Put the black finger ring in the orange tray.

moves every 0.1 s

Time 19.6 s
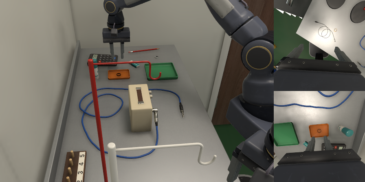C537 R481636491500600500400500490030e548544466 L559610310500600500440500580110e629515311

R502492500
hold
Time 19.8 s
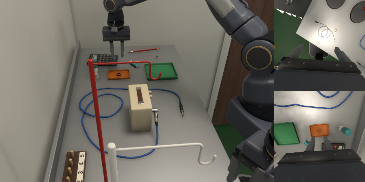C537 R481635491500600500400500490030e548544465 L559610310500600500440500580110e629515311

R501499500
hold
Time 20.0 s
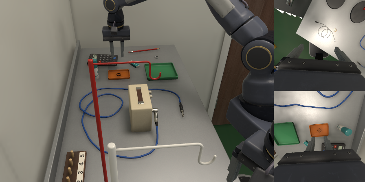C537 R481635491500600500400500490030e548544465 L559610310500600500440500580110e629515311

hold
hold
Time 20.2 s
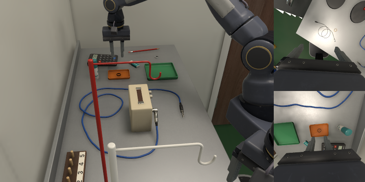C537 R481635491500600500400500490030e548544465 L559610310500600500440500580110e629515311

hold
hold
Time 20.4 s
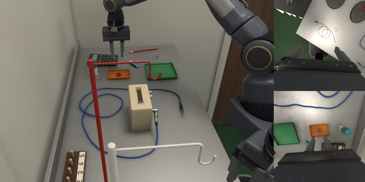C537 R481635491500600500400500490030e548544465 L559610310500600500440500580110e629515311

done
